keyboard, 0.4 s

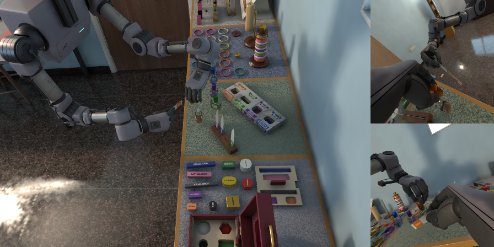R -162 945 867, 44 41 80, 89 -29 -35, 0, tips 15 40 124, 21 52 125, 5 50 125, -12 43 56, -28 40 51. L -68 937 925, -8 99 -11, 57 14 81, 11, tips 15 -32 124, 22 -62 125, 5 -55 125, -11 -53 122, -30 -54 110. Base. Camera 1083, -8 77 64, 99 11 0

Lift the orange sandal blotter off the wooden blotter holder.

L> x11 B 1 -2 0.1
